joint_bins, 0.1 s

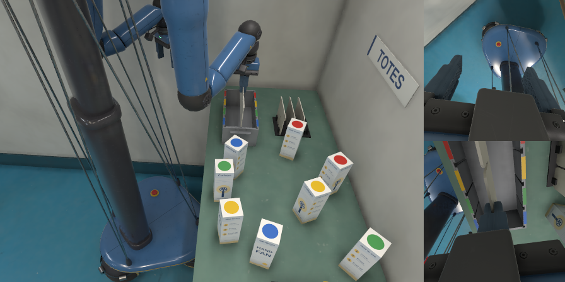R joints -14 -2 113 0 -111 -31, 405 -136 188, 0 0 -100, 71 -71 0, 2. L joints 0 -21 132 0 -111 0, 295 215 199, 0 0 -100, 0 -100 0, 94. Torso joints 831. Base. Camera -313 -738 806, 49 52 -70, 75 -66 3

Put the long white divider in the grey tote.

128 127 122 128 134 128 0 128 128 128 128 128 128 255 128 128 128 128
